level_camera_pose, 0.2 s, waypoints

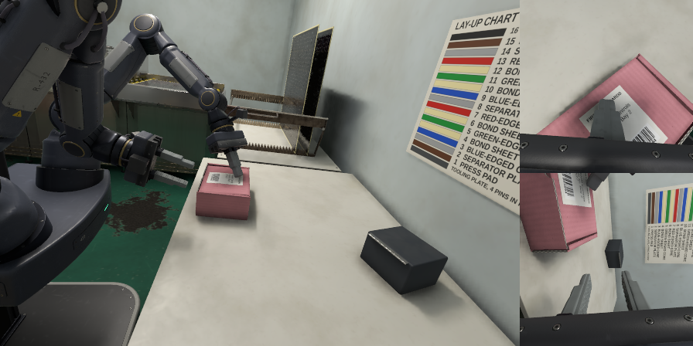R -136 260 579, 96 26 4, 26 -97 1, 40. L -22 303 730, 45 78 -43, -67 -2 -74, 0. Base. Camera 392, 5 37 93, 99 -14 0
R466565395596526504526403501040 L495576432545578457433498426000 B500500500

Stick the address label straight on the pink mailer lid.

L490573432545578457433498426000
